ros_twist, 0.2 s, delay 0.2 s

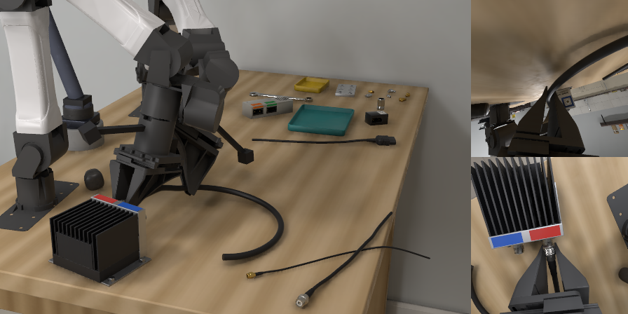R 248 -377 51, -17 -24 -96, -94 33 8, 19. L 317 -231 30, -20 -70 -69, 72 -58 38, 9. Camera 636 -1279 510, -21 91 -36, 97 23 1

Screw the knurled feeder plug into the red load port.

right_twist: {linear: {x: 0.000, y: -0.001, z: 0.000}, angular: {x: -0.55, y: -1.49, z: 0.00}}
right_gripper: {position: 0.015}
left_twist: {linear: {x: 0.000, y: 0.000, z: 0.000}, angular: {x: 0.00, y: 0.00, z: 0.00}}
left_gripper: {position: 0.005}
